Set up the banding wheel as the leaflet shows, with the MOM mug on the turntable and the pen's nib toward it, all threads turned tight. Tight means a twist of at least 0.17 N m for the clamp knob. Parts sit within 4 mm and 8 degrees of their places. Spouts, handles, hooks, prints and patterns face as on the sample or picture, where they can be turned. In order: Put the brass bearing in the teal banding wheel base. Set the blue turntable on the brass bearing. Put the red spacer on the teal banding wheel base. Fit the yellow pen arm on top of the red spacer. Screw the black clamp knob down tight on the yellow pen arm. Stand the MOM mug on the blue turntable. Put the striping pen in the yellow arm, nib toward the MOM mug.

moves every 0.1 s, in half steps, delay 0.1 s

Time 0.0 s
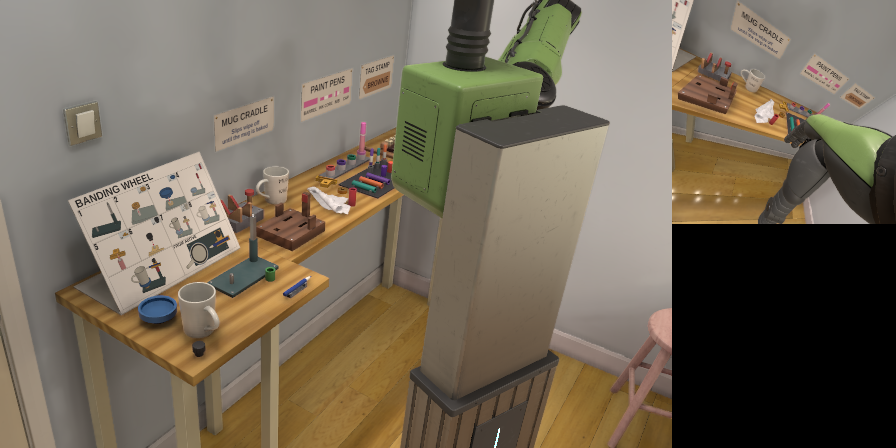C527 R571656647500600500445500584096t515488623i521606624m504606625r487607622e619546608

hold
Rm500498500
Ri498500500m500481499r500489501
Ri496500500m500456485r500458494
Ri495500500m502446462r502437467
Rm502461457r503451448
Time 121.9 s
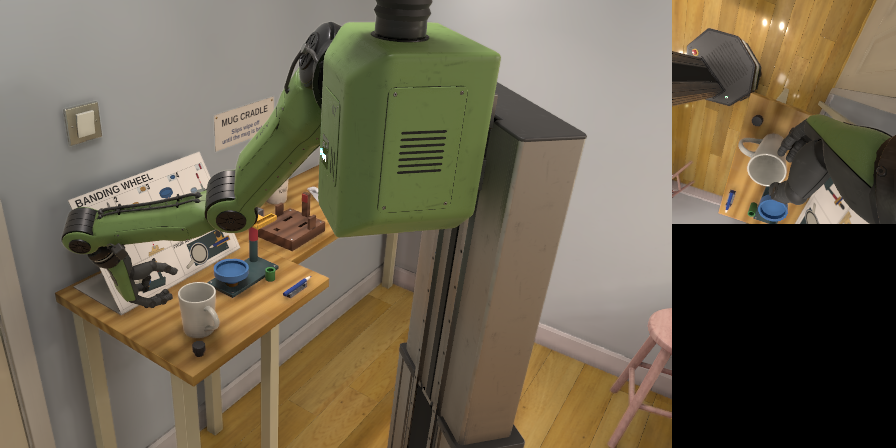C527 R421677528571534562474594478039t515520624i524574625m506574625r490540567e459616506

R510510486483472482500
R510510486482472485500
R511512488482472485500
R511510488482472483500
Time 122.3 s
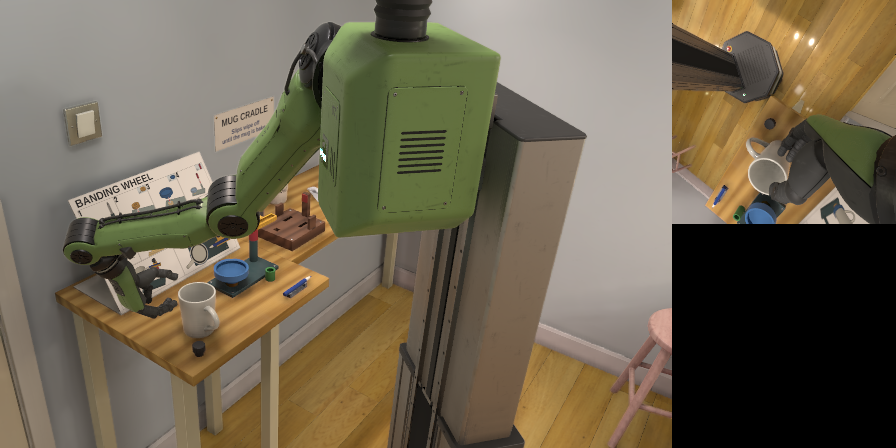C527 R422679526561535571492592462039t515520624i524574625m506574625r490540567e460618504

R511510488482472483500
R511512488482472483500
R513512487482472483500
R511510488482472485500
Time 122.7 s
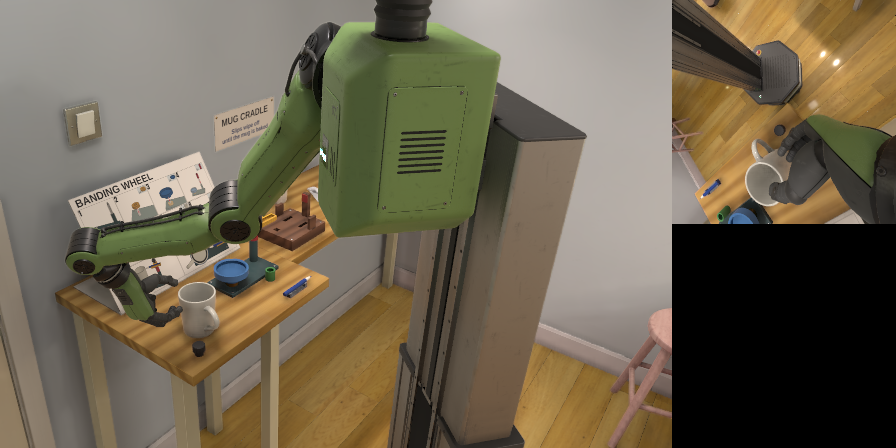C527 R424682524550538578513586450039t515520624i524574625m506574625r490540567e461619502

R511510490482472483500
R511510490482472483500
R511510488482474483500
R511510488482474483500
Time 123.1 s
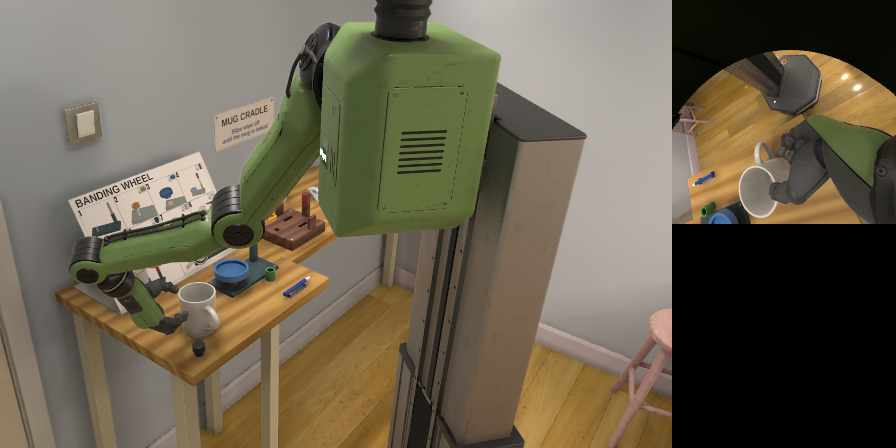C527 R426684521538544581534575444039t515520624i524574625m506574625r490540567e462620500

R511510490480472484500
R511510490480472484500
R511508490480474484500
R511510490480474484500
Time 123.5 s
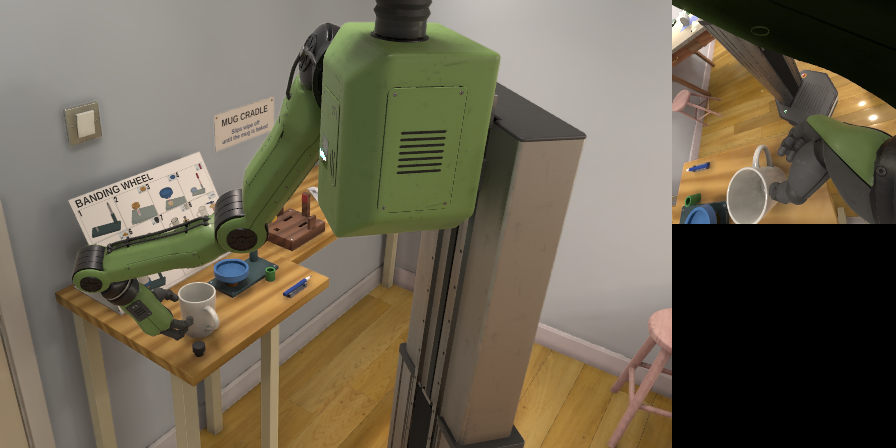C527 R428686519527552581554562443039t515520624i524574625m506574625r490540567e464621498

R509510490482476485500
R504506494488486489500
hold
hold
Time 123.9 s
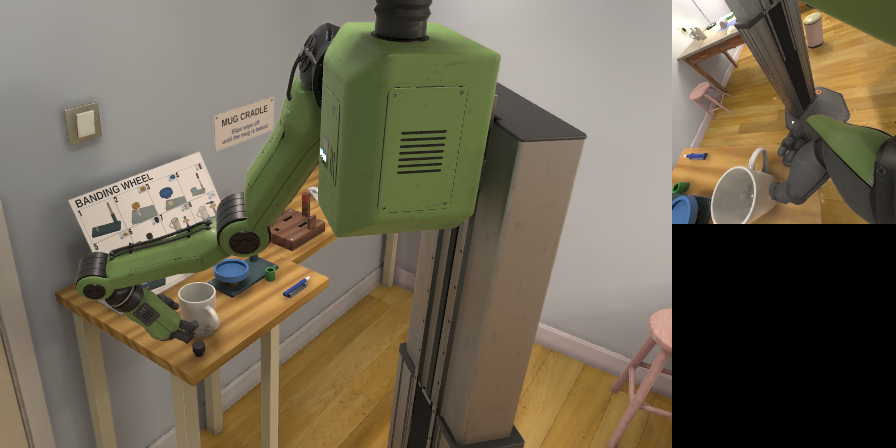C527 R430689517520559578569548445039t515520624i524574625m506574625r490540567e465622497

hold
R505504496492488494500
R510508492483478487500
R511510490480474484500
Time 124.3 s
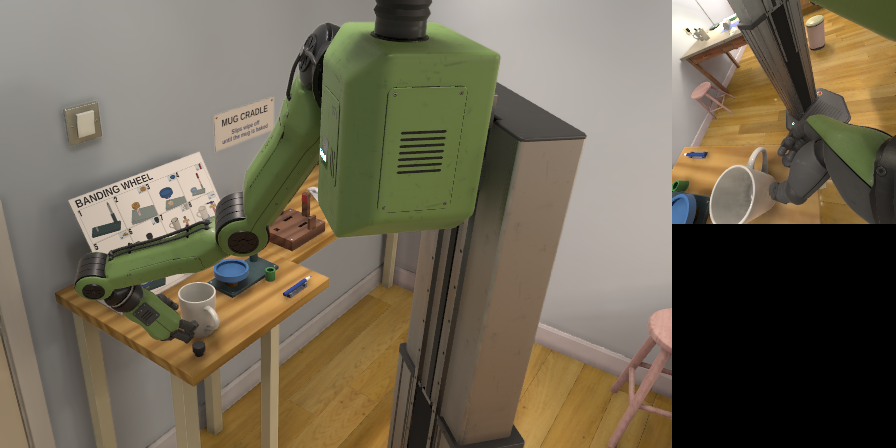C527 R430689517519561577571545446039t515520624i524574625m506574625r490540567e465622497

R509508490478474484500
R510510492478474484500
R510510492478474484500
R510510492478474484500
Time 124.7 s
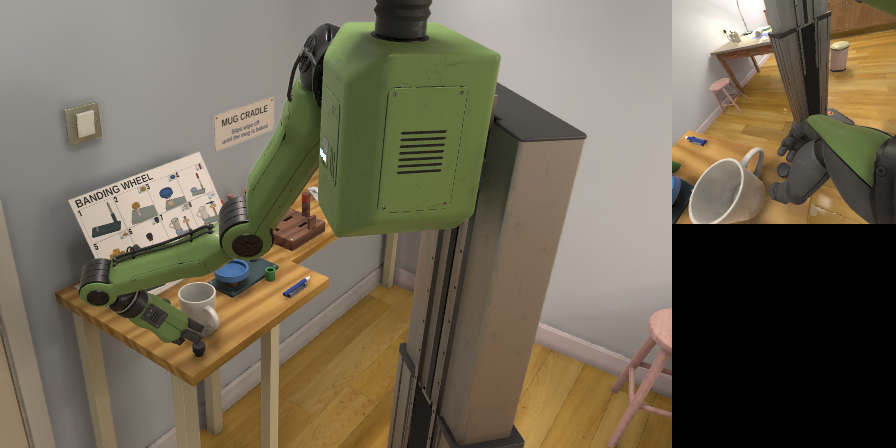C527 R432691515512571569585528456039t515520624i524574625m506574625r490540567e466623496

R509510490478476484500
R510510492478476484500
R510510492478474484500
R508510493478476484500
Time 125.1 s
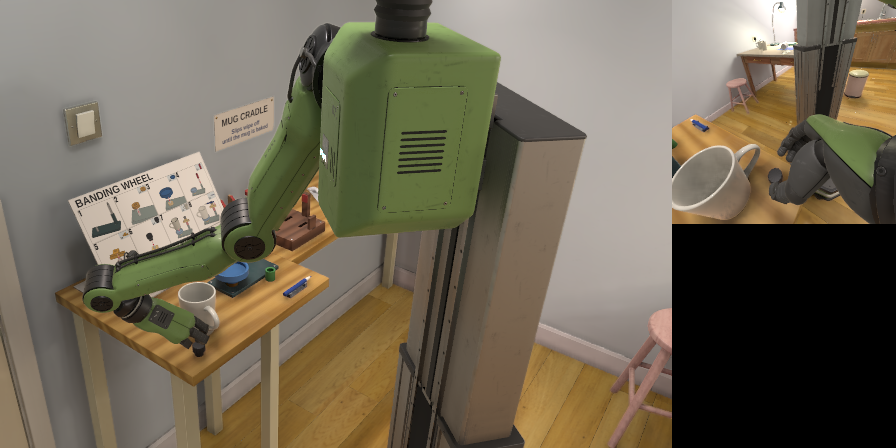C527 R434694513509581559595511469039t515520624i524574625m506574625r490540567e467623495

R506508494479478488500
R503504495487486494500
R503502497
hold
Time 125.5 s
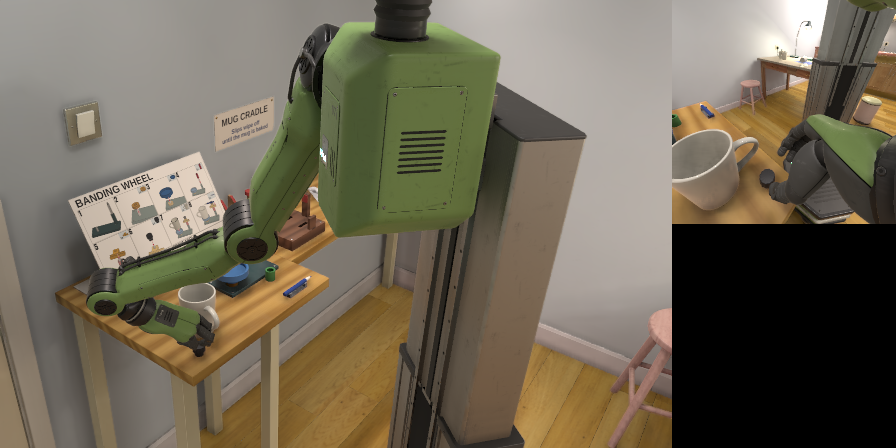C527 R435696511508587548599500483039t515520624i524574625m506574625r490540567e468624494

hold
R504518511498498501500
R508534523496494499500
R509540527496494499500
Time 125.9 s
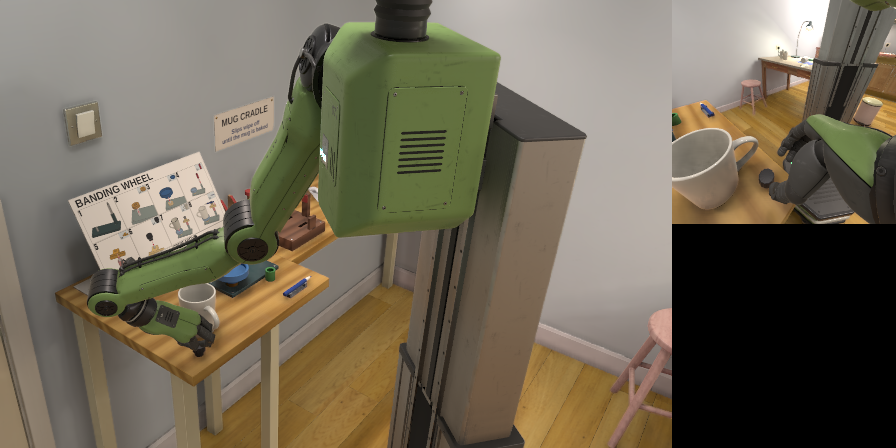C527 R435697511508588547599500484039t515520624i524574625m506574625r490540567e468624495

R506540523
R504534518499500503500
R500526513
R500516506
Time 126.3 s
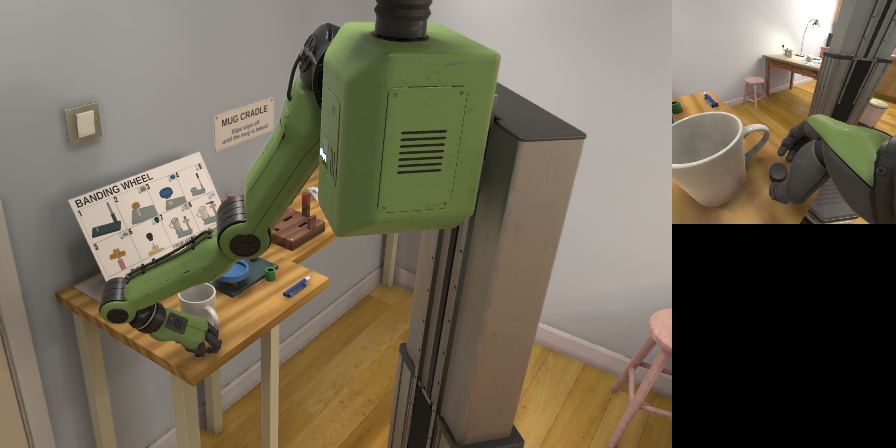C527 R437706516507589546599499486039t515520624i524574625m506574625r490540567e465622495

hold
R500500500500500500500
hold
Rt500504500i500496500m500496500
Rt500505500i500495500
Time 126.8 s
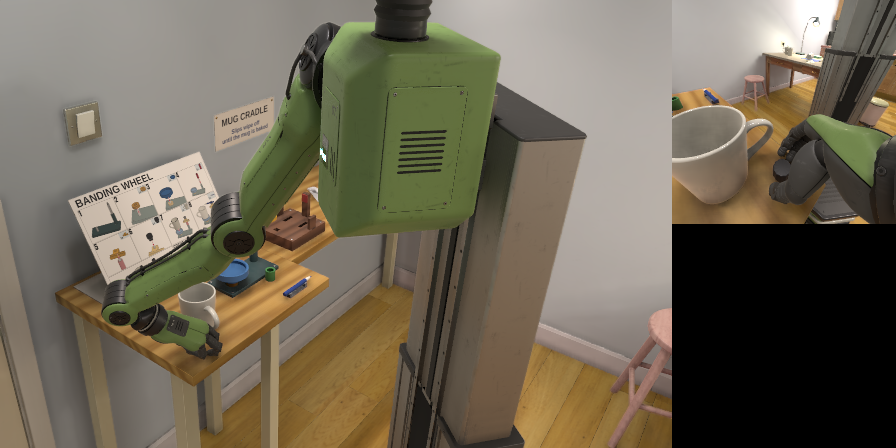C527 R437708517506589545599500486039t515520624i524574625m506574625r490540567e463621495

Ri500495500m500495500
Rt500504500i500495500m500495500
Rt500504500i500495500m500496500
Ri500495500m500495500
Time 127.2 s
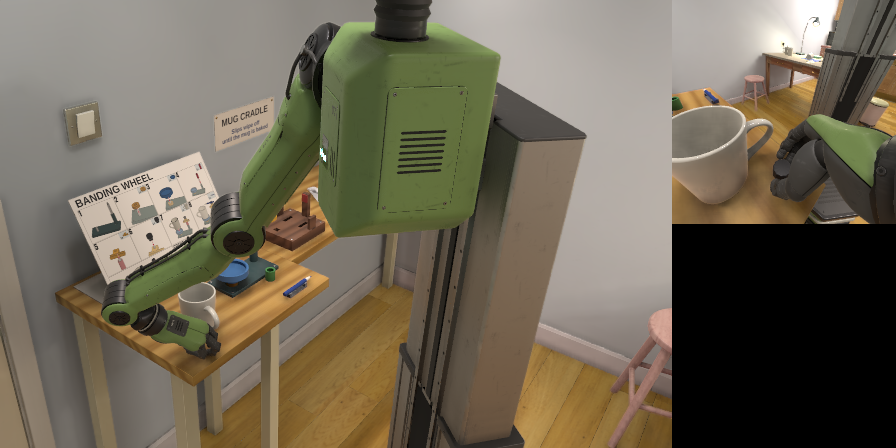C527 R437708517506589545599500486028t515525624i524568625m506568625r490540567e463621495

Rt500504500i500495500m500495500
Rt500499500i500495500m500501500
Rt500503499i499499499m500499499r500500499
Rt500509498i499497499m500496499r500500498
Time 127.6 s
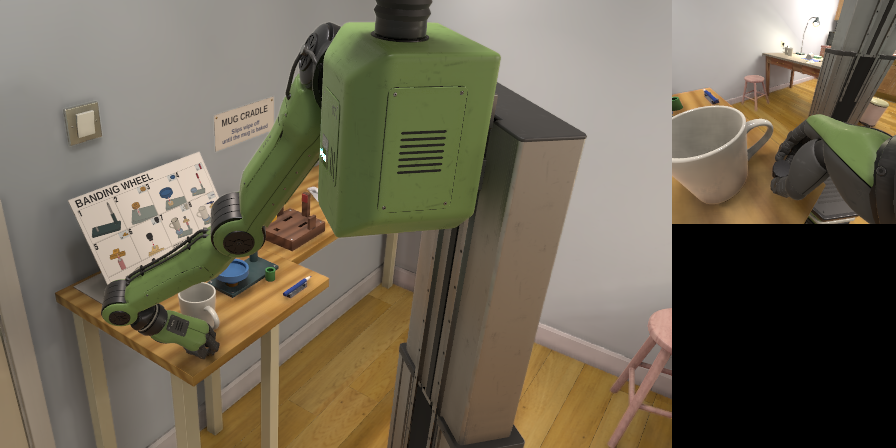C527 R437708517506589545599500486023t515526625i524563626m506565626r490540567e463621495

Rt501513497i499496498m500495498r500500497
Rt501511498r500500497
R499498498i499495499m500495499r500500497
R499480498500498500500m500495499r500500497
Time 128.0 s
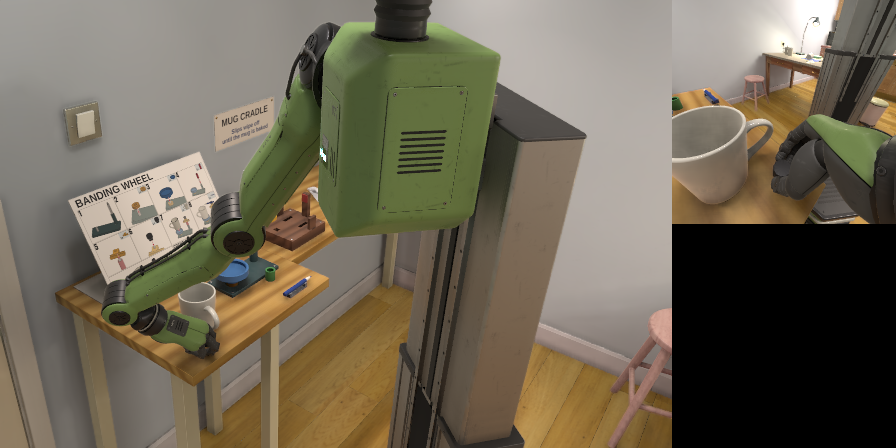C527 R437708517506589545599500486021t515528624i524563625m506565625r490540564e463621495

R500462500502496499500m500494498r500500497
R498458501508504506500
R496466499515514514500t500512497i499494498r500501497
R492478501521520518500t500513496m500494497
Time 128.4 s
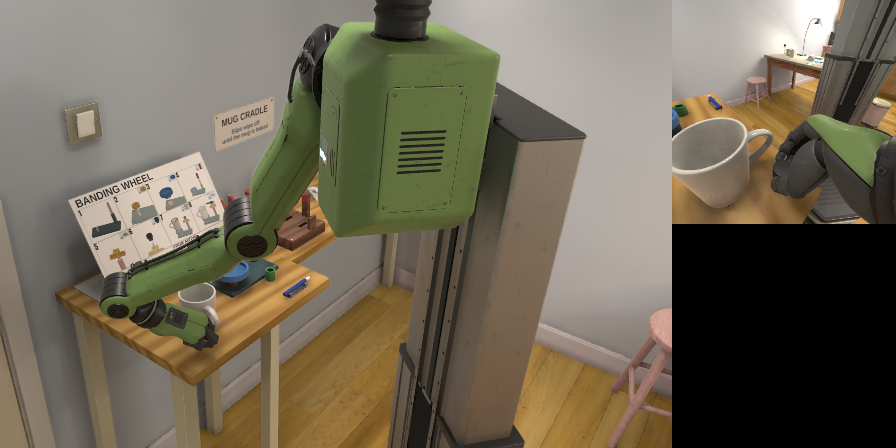C527 R437702517505588548599502486021t516528624i524563626m506564625r490540560e469624497

R490486501521524518500t501514496i499494498r500501498
R490490501521524518500m500493497r500501498
R490492501519524519500i499493498
R492492501519526519500
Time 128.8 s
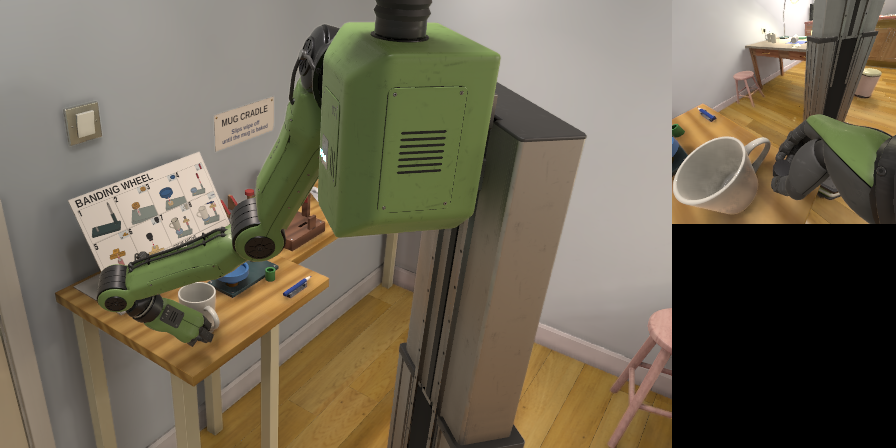C527 R434698518503580560594518472021t515528624i524563625m506564625r490542557e471625498

R489490499519526519500r500501499
R489490499519526519500
R489492499517526520500
R490492501517526520500
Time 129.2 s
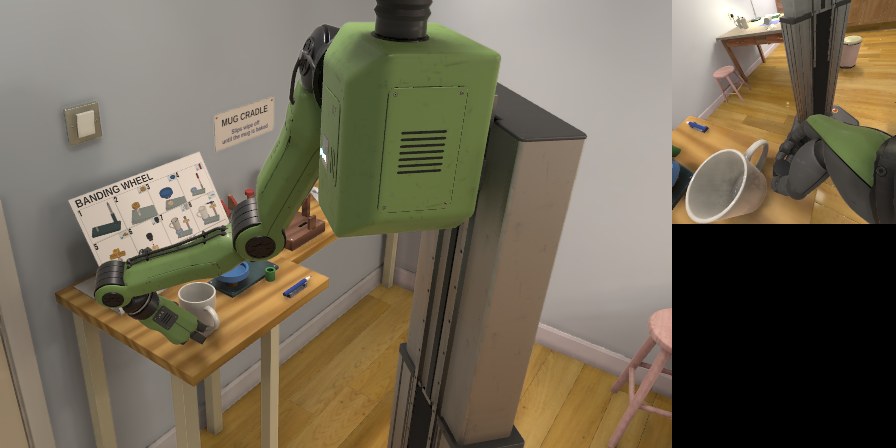C527 R432695518504571570584535459021t515528624i524563625m506564625r490543556e471625498

R490490501517526520500
R488490502517526520500
R488492502515526520500
R488492502515526520500
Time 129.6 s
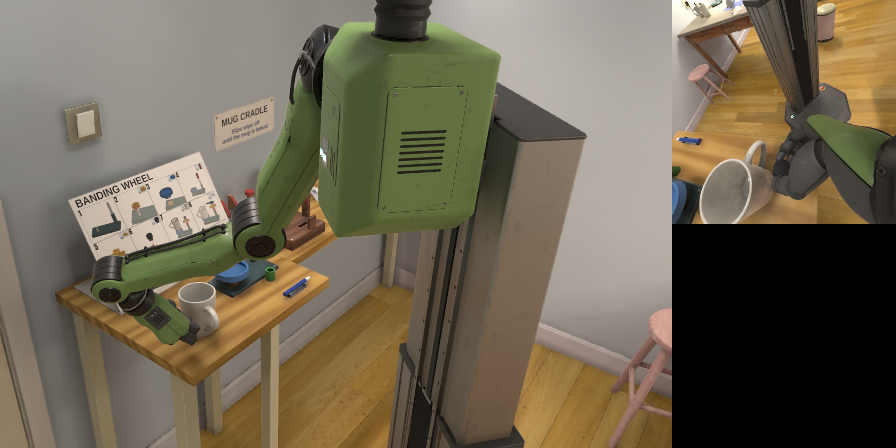C527 R430693519509563577569552449021t515528624i524563625m506564625r490543555e471625499

R490490501515526520500
R488490502515526520500
R488490502515528518500
R488490502515528518500
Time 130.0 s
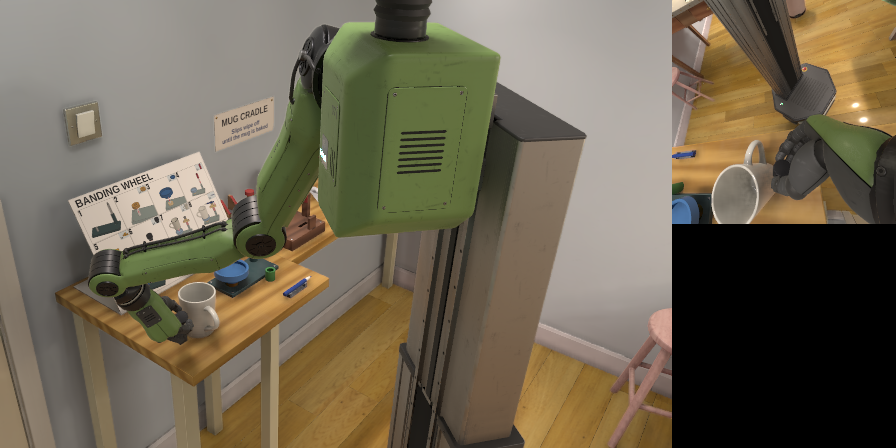C527 R428691520516556582549567445021t515528624i524563625m506564625r490543555e471624500

R488490502513528521500
R488490502513528521500
R491490503513528519500
R489490504513528519500
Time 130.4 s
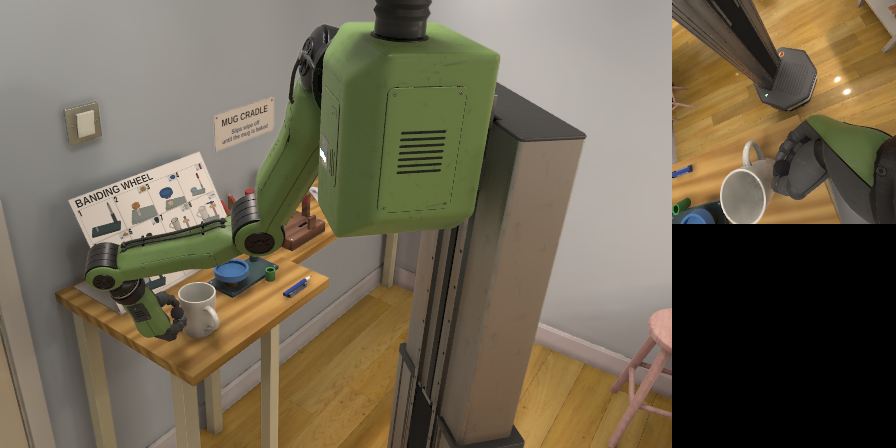C527 R426689520526550583527579444021t515528624i524563625m506564625r490543555e471624501

R487490504511528520500
R486490503511528520500
R489490504511528520500
R489490504511528520500
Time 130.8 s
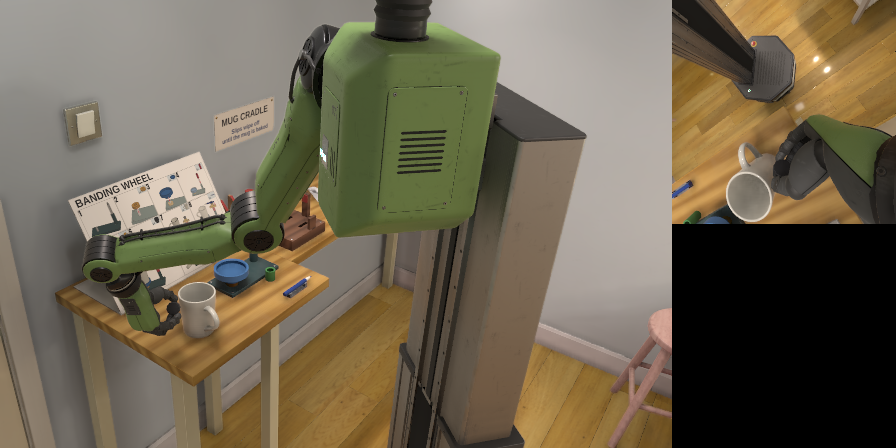C527 R424686521536547581504586449021t515528624i524563625m506564625r490543555e470623503

R489490504511530520500
R489488504511530520500
R489488504511528520500
R489488506511528520500
